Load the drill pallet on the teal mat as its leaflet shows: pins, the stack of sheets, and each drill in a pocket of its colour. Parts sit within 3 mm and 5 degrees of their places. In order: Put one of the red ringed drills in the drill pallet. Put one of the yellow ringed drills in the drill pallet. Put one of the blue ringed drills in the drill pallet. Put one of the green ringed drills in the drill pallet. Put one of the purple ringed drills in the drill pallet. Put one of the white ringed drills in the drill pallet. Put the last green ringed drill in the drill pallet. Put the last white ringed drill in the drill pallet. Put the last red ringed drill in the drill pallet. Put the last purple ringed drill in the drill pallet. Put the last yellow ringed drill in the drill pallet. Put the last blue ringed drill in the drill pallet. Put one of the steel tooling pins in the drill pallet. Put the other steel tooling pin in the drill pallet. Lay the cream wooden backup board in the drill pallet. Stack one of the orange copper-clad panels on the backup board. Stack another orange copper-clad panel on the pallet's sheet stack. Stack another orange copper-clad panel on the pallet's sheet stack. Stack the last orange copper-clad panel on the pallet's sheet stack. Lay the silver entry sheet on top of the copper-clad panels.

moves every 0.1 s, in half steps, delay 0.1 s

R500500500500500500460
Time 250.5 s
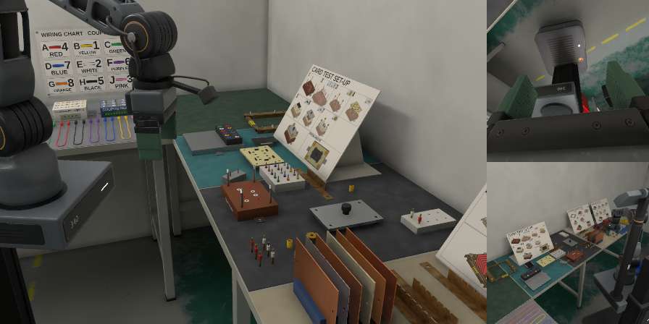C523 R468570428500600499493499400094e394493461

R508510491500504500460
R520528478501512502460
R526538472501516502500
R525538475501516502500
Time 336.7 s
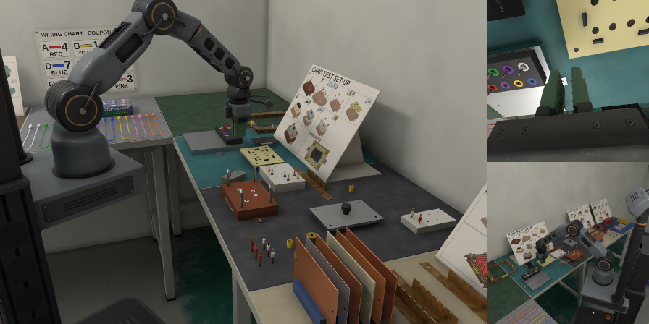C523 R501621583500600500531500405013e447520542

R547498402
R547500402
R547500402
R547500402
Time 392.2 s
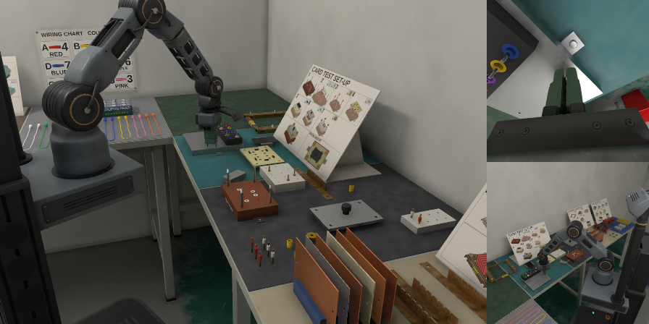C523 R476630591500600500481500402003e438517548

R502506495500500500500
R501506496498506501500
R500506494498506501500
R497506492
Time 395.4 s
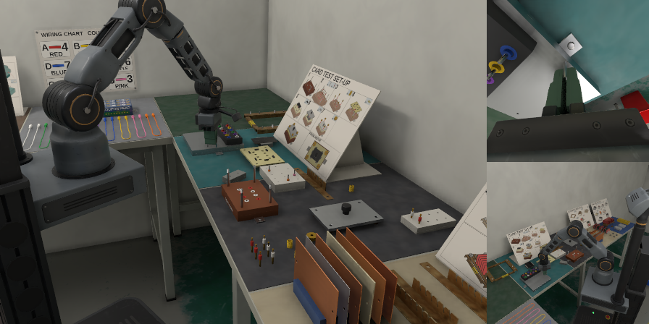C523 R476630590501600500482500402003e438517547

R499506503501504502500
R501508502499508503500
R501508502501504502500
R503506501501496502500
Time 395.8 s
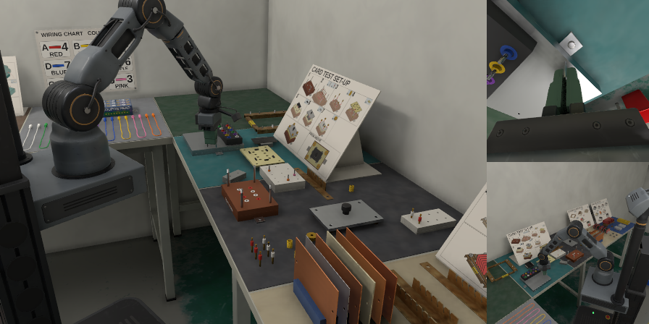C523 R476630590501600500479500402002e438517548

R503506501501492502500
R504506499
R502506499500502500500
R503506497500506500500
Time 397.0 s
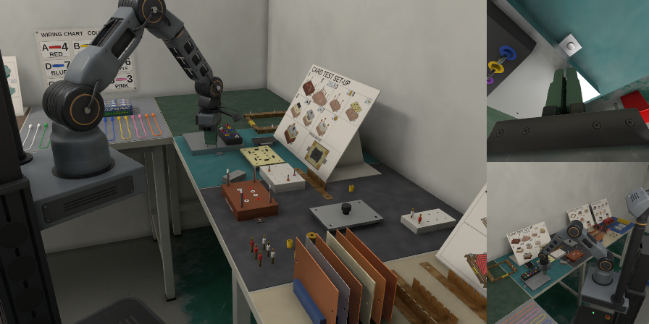C523 R476630590501600500480500402003e438517547

hold
R497482497
R497454497
R500418500
R501400497500498500500
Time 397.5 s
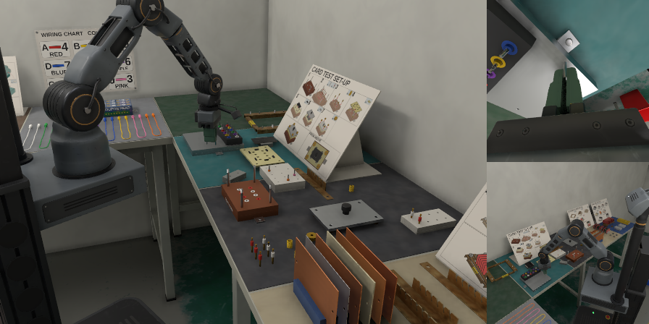C523 R475624589501600500480500402003e435512544

R507404483500490500500
R514422466499480503500
R520458447497470503500
R525486437499464503500
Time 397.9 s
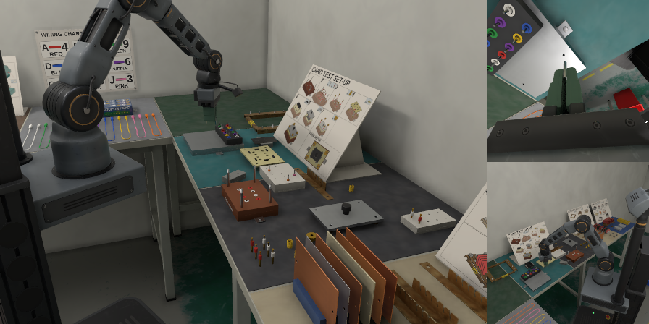C523 R477605585500600500490500400003e430505535

R527500430499460503500
R528502427498460501500
R528502427498460501500
R527500425500460500500
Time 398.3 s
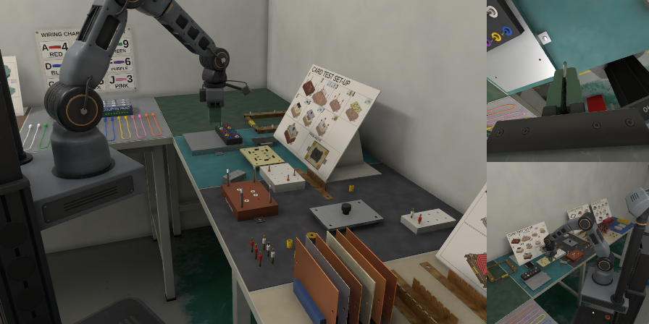C523 R483605570499600499519499402003e431503528

R529500425500460500500
R530500426500460500500
R529502425500460500500
R529500425502460499500
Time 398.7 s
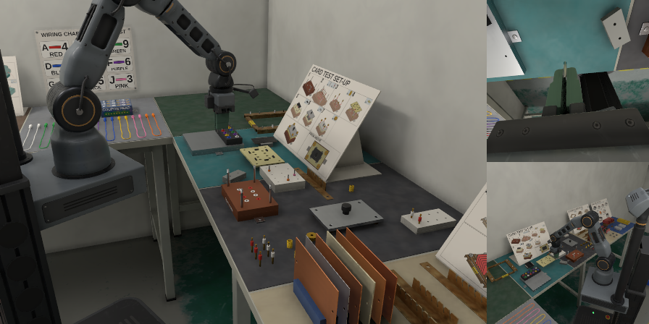C523 R488605557499600499543499410003e432501523

R529500425502460499500
R530504426501462497500
R524532441499468498500
R517562456499476498500
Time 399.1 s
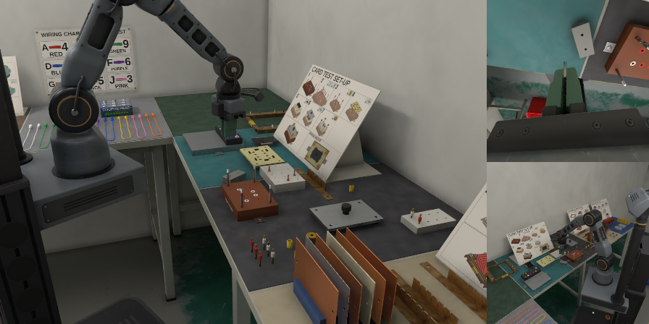C523 R495606539500600500569500427003e435501517

R511586477
R505588490
R501578497
R500558500
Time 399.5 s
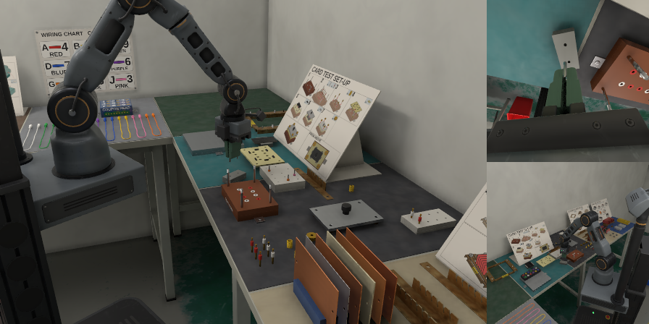C523 R497623535500600499574500433003e446508519

R500532500
hold
hold
hold
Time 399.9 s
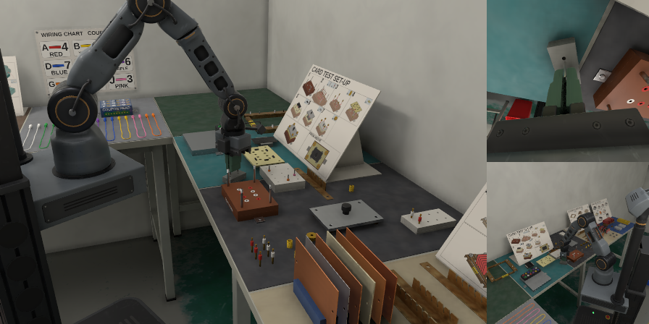C523 R497629535500600500574500433003e448511519

hold
R499504503
R499506504
hold
hold
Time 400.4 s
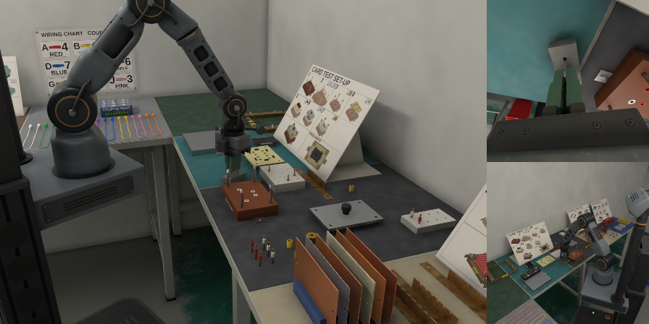C523 R497629535500600500574500433003e449511520

hold
R500502500
R502508499
R503512501
R501512502
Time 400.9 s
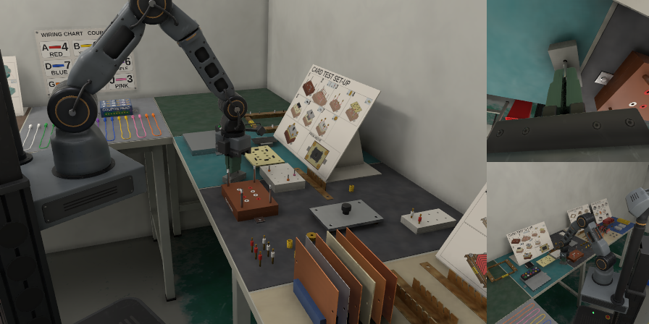C523 R497630535500600500574500433003e449511520

R500512500
R500512500
R500510500
R500506500
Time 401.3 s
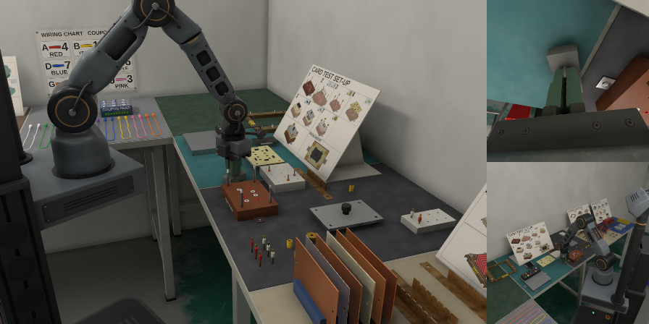C523 R497633535500600500574500433003e451513521

hold
hold
R500500500
hold
hold
hold
R500500500500500500511
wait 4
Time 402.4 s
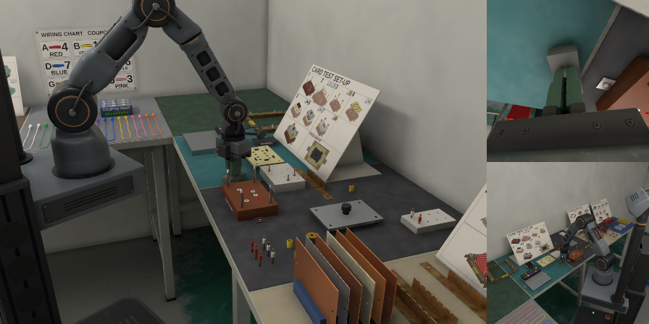C523 R497633535500600500574499433011e451513521

hold
R503500501
R510500511
R520498523
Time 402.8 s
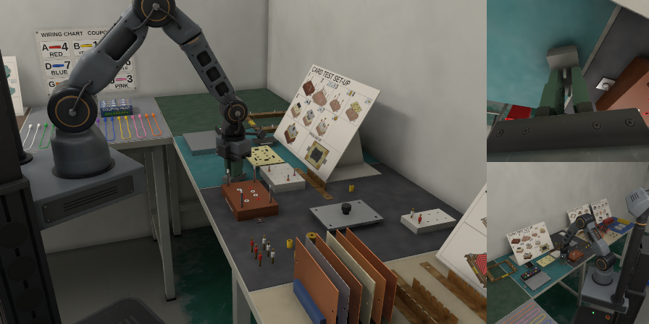C523 R498633536500600500574499433014e451514521

R524496528
R524496526
R516498516
R506500506
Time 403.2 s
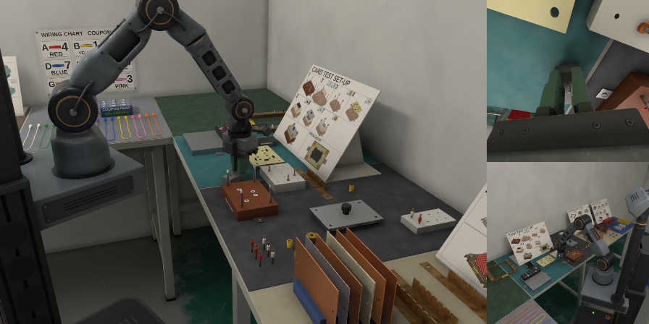C523 R502633541500600499574499433014e453516523

hold
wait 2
R500502500500498500486
hold
R500502500500500500500
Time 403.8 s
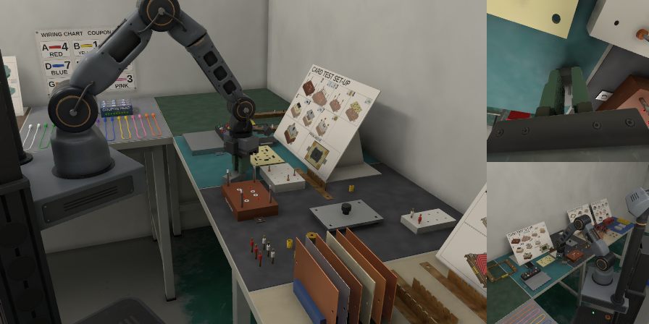C523 R502633541500600500575499433014e453516523

hold
hold
hold
hold
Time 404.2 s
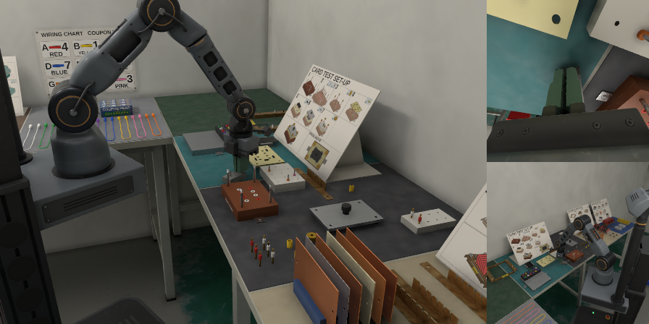C523 R502633541500600500574499433002e453516523

hold
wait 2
R500474500
R500444500
R498410501
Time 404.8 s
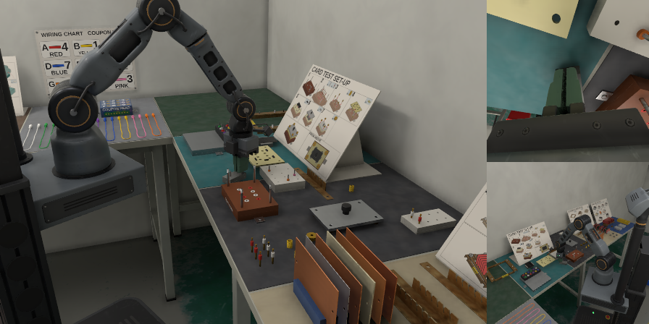C523 R502631541500600500574500433002e452515523

R497398503
R492396513500508500500
R484410527499516503500
R476448546499526503500
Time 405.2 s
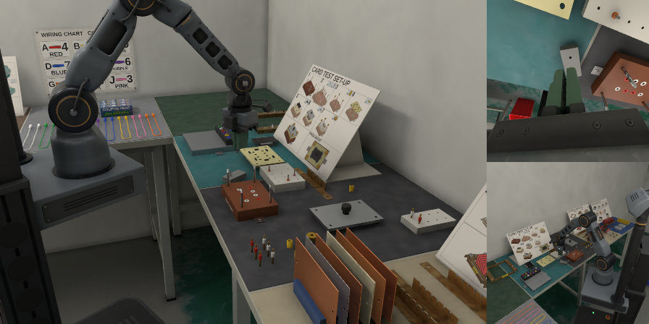C523 R501609543501600500572499430002e439504520

R469482559499536503500
R464500567499540503500
R462500568499540503500
R464500567498540501500
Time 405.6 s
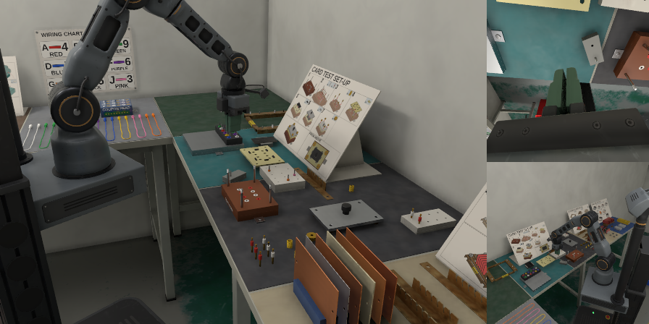C523 R496605553499600499555499416002e436503523

R464500567500540500500
R463502565500538500500
R463500565500540500500
R466500567500540500500
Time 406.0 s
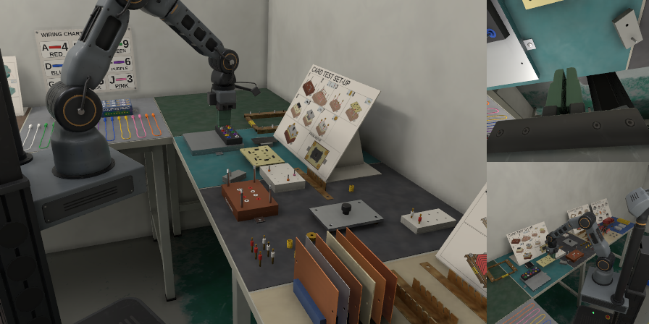C523 R487605569499600498526498403002e433504530

R466500567502540499500
R465500565501540497500
R466504562501538497500
R471528552502534499500
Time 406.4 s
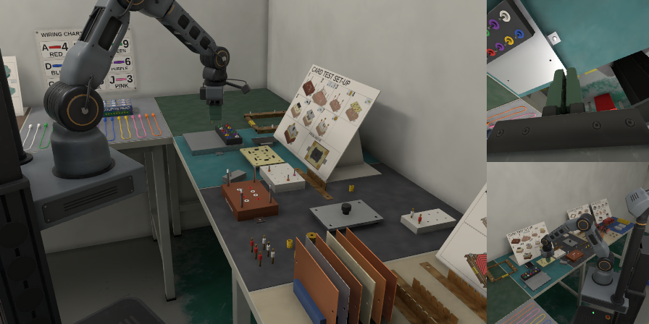C523 R480605581499600499500499400002e431505534

R478556541502526499500
R488580525500516500500
R496588512
R501578502
